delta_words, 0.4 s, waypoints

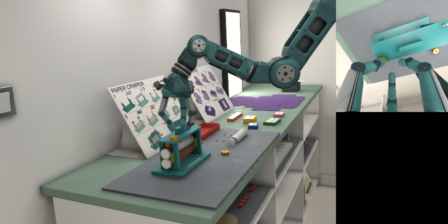R 20 254 1073, 1 100 1, 97 -1 24, 35, tips 0 -26 152, 22 13 152, -22 13 153. Base. Camera 1277, -1 19 98, 100 7 0

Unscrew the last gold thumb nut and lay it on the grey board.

R left 21 near 19 cw 2 close 1i500500500m500500500
